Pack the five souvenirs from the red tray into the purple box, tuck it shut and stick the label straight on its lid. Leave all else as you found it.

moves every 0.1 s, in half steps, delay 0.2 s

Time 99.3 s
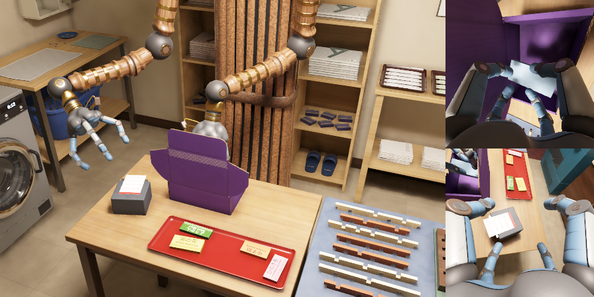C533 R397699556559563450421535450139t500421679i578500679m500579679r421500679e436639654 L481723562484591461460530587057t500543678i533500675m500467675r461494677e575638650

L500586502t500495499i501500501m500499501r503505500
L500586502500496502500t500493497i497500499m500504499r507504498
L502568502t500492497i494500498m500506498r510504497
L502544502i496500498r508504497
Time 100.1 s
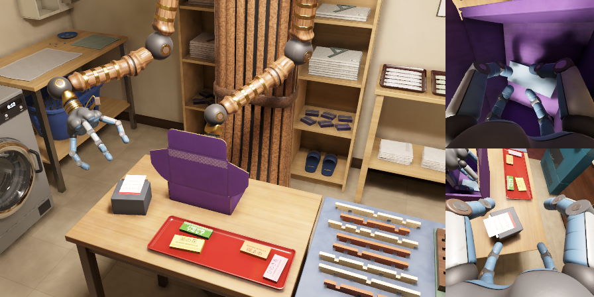C533 R397699556559563450421535450139t500421679i578500679m500579679r421500679e437639654 L481745562484591461457530585054t500540677i534500675m500467675r459491677e572640642

Li502500501m500498501r504507499
Lt500503501i507500502m500493502r500507500
L504502501t500512501i516500502m500484502r490507501
Lt500518502i521500502m500479502r484507501
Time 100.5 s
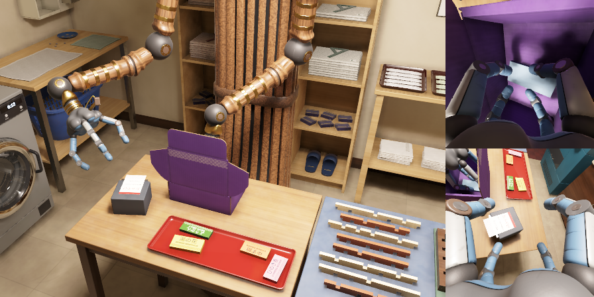C533 R397700556559563450421535450139t500421679i578500679m500579679r421500679e436639654 L481745562484591461457529585056t500540677i536500676m500464676r458491677e572640642

L503500504t500518502i517500501m500483501r484504501
L502496502t500512501r487505501
L502488502t500505500r495503500
L505460505t500501500m500498500r499502500
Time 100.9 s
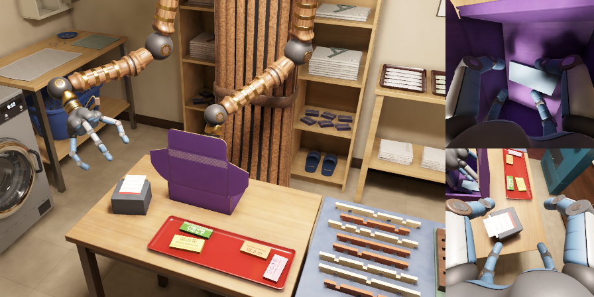C533 R397700556559563450421535450139t500421679i578500679m500579679r421500679e436639654 L481746562485591461457530585093t500557679i556500679m500444679r444498679e572640642

L507430507t500498500
L512412510500502500500
L523410512500506500500r501500500e526490540
L554432518502514498500e542484549
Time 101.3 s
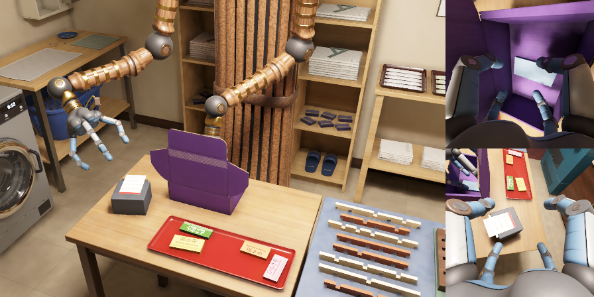C533 R397699556559563450421535450139t500421679i578500679m500579679r421500679e437639654 L482732563484591461458529586097t500559679i558500679m500442679r441500679e574639649

L588458522503524495500e554478559
L606474520503530495500e562474559
L609480513503532495500
L602484492504534497500
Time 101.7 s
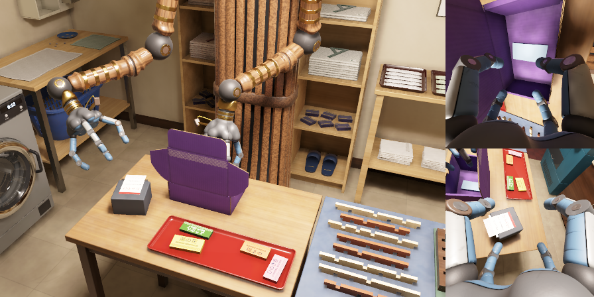C533 R397699556559563450421535450139t500421679i578500679m500579679r421500679e436639654 L498721568480592466473528592097t500558679i558500679m500442679r441500679e586634662

L594486469502536498500
L584486449502538498500
L577486436502538500500
L569488423500536502500
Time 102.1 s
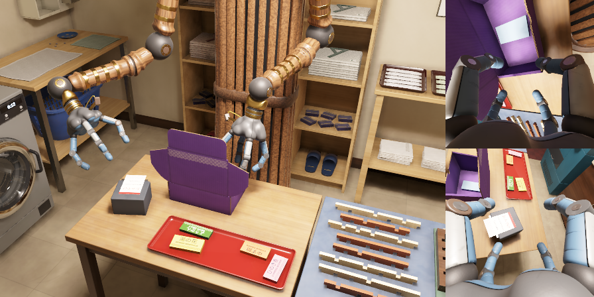C533 R397699556559563450421535450139t500421679i578500679m500579679r421500679e436639654 L516719564474593473496527596097t500558679i558500679m500442679r441500679e595631664

L563490416498536502500
L558488411498538502500
L555490406500536502500
L544492402500536502500
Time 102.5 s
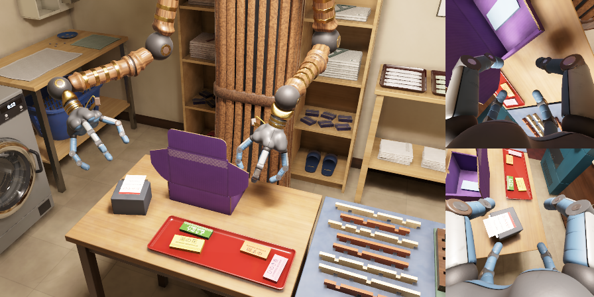C533 R397699556559563450421535450139t500421679i578500679m500579679r421500679e436639654 L531716545465592483526527593097t500558679i558500679m500442679r441500679e599635651

L531494400498536502500
L511500400498536500500
L487504403498534500500
L457508415498528500500
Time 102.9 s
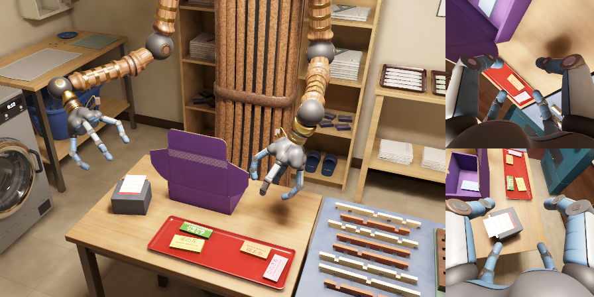C533 R397699556559563450421535451139t500421679i578500679m500579679r421500679e436639654 L538715526460591492547528584097t500558679i558500679m500442679r441500679e591640636

L431512430498522500500
L414516447498514498500
L405518462498510498500
L401520474
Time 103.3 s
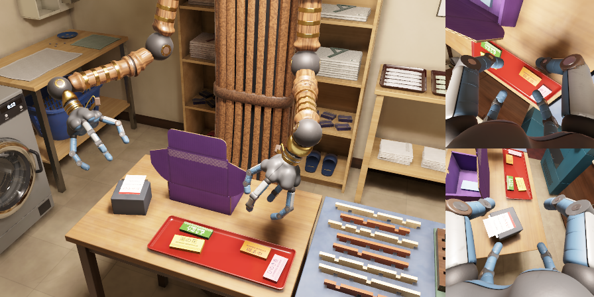C533 R397699556559563450421535451139t500421679i578500679m500579679r421500679e437639654 L526717508457590500562530572097t500558679i558500679m500442679r441500679e574642613

L398520481498502498500
L397520485
L396520490500500500500
L398520489
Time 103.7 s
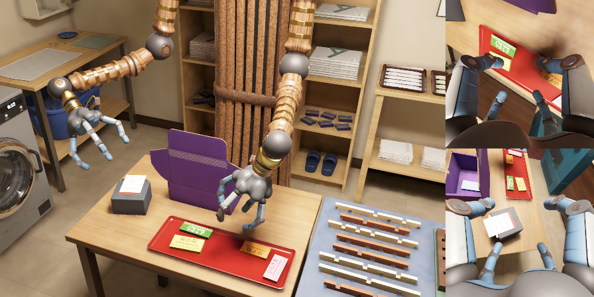C533 R397699556559563450421535451139t500421679i578500679m500579679r421500679e437639655 L501723502458591501565530569097t500558679i558500679m500442679r441500679e559640600

L398520489
L398520489e435474460
L398518491e432468456
L409516493
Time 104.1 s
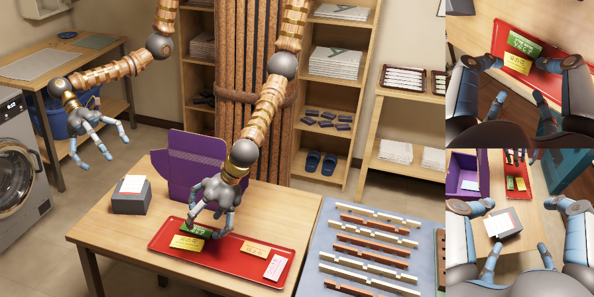C533 R397699556559563450421535451139t500421679i578500679m500579679r421500679e437639655 L478728499458591501565529570097t500558679i558500679m500442679r441500679e547635591

L427512494
L456508496
L484500499
hold
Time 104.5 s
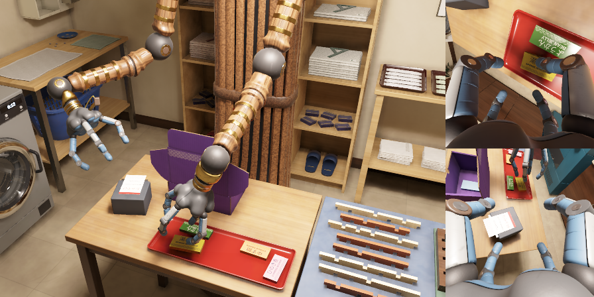C533 R396700556559563450421535451139t500421679i578500679m500579679r421500679e437639655 L462731497458591501565529570097t500558679i558500679m500442679r441500679e538630584

L504498501
hold
hold
L503520506t500502500i502500500m500498500r499500500
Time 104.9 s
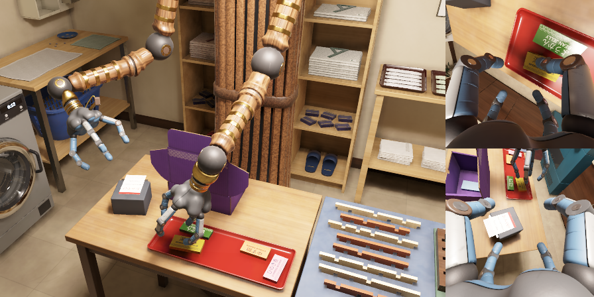C533 R397699556559563450421535450139t500421679i578500679m500579679r421500679e437639655 L461731497458591501565530570097t500558679i558500679m500442679r441500679e536629583

L505542507500498500500r498500500
L507550507i502500500
L505546503
L503536504
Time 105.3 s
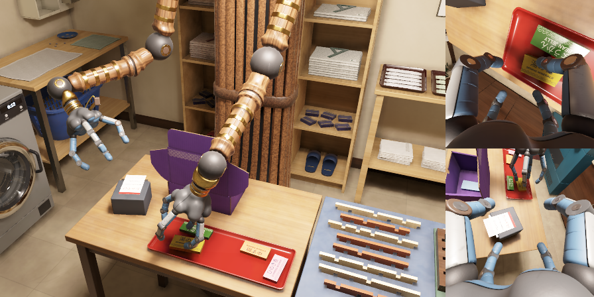C533 R396699556559563450421535450139t500421679i578500679m500579679r421500679e437639655 L461738498458591501565529570100t500560679i559500679m500440679r440500679e536628581

L505526503
L502512502
hold
hold
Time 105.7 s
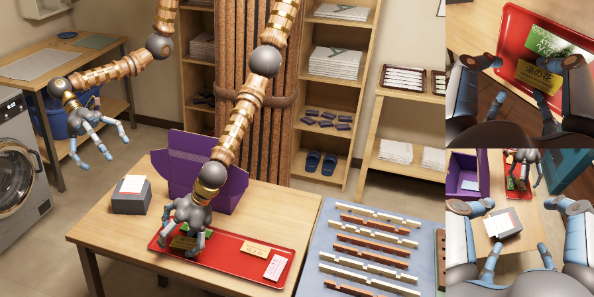C533 R397699556559563450421535450139t500421679i578500679m500579679r421500679e437639655 L461745498458591501565530570100t500560679i560500679m500440679r440500679e534625575

Lt500501500
Lt500497500i498500500m500502500r502500500
L505500503t500492500i492500500m500508500r508500500
L507500503t500488500i488500500m500512500r512500500
L509500502t500488500i488500500m500512500r512500500
